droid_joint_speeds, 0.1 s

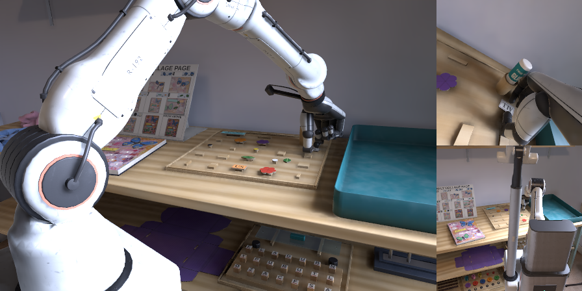R joints 4 39 82 6 27 -26, 818 -12 6, 0 -1 -100, 100 9 0, 12, tips 25 43 155, 25 91 156, 9 62 105, -14 57 94, -30 56 85. Torso joints 401. Base. Camera -88 -465 353, 69 66 -31, 68 -73 -4

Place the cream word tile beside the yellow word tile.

[-0.01, -0.02, 0.00, -0.03, 0.02, 0.03, 0.96, 0.000, 0.000, 0.000, 0.000, 0.000, 0.000, 0.000, 0.000, 0.000, 0.000, 0.000, 0.000, 0.000, 0.000, 0.000, 0.000, 0.000, 0.000, 0.00]
